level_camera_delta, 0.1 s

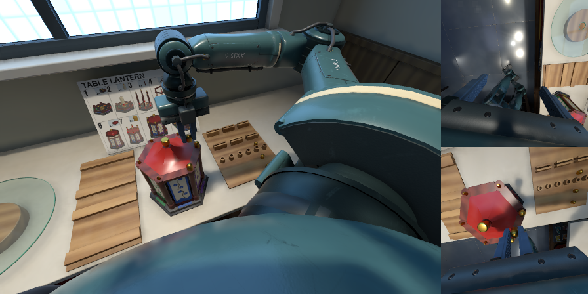R -86 328 338, -1 100 0, 92 1 40, 16. L -421 172 -153, 1 100 0, -6 0 100, 110. Base. Head -49 48. Camera 1372, 0 74 67, 100 0 0

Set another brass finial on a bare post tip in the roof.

R465489459500501500484 L500500500 B500500500 E500500
